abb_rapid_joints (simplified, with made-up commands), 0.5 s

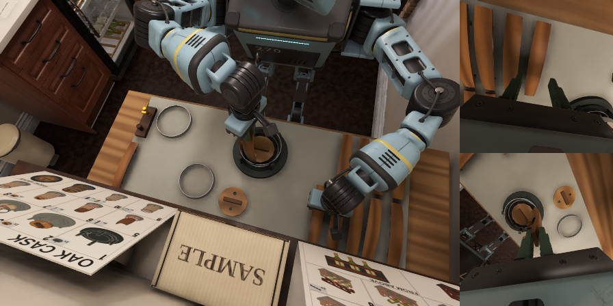R joints 151 13 -101 82 -60 89 -3, 510 -23 294, 5 4 -100, 93 -36 4, 12. L joints 130 31 -110 71 -75 79 35, 625 233 101, 1 -2 -100, -4 -100 1, 51. Torso joints 390. Base. Camera 790 72 929, -31 -19 -93, -27 96 -11
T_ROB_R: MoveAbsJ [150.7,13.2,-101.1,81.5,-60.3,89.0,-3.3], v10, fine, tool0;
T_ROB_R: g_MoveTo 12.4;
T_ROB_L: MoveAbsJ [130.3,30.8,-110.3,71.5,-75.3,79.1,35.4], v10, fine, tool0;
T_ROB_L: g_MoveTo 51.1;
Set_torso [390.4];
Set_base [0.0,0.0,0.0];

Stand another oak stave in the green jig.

T_ROB_R: MoveAbsJ [155.3,16.8,-107.4,84.3,-54.7,89.9,27.4], v100, fine, tool0;
T_ROB_R: g_MoveTo 0.2;
T_ROB_L: MoveAbsJ [129.9,28.9,-110.6,68.4,-74.8,80.7,35.6], v30, fine, tool0;
Set_torso [389.0];
